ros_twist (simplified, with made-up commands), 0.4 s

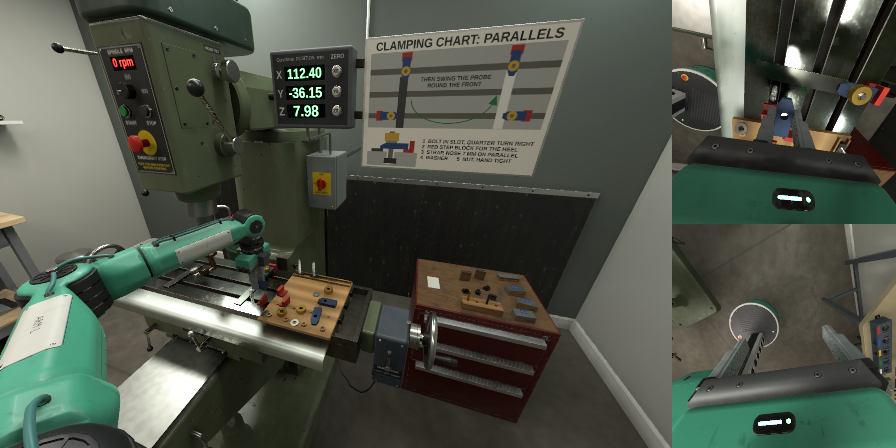R 393 -423 380, 0 0 -100, 0 -100 0, 110. L 545 602 61, 1 0 -100, 97 25 1, 24. Base. Head 32 24. Camera 132 50 552, 77 48 -41, 53 -85 0

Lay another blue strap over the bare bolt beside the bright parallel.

right_twist: {linear: {x: 0.000, y: 0.000, z: 0.000}, angular: {x: 0.00, y: 0.00, z: 0.00}}
right_gripper: {position: 0.110}
left_twist: {linear: {x: -0.008, y: 0.006, z: 0.000}, angular: {x: 0.00, y: 0.00, z: 0.00}}
left_gripper: {position: 0.000}
cmd_vel: {linear: {x: 0.000, y: 0.000}, angular: {z: 0.000}}
head: {pan: 0.00, tilt: 0.00}
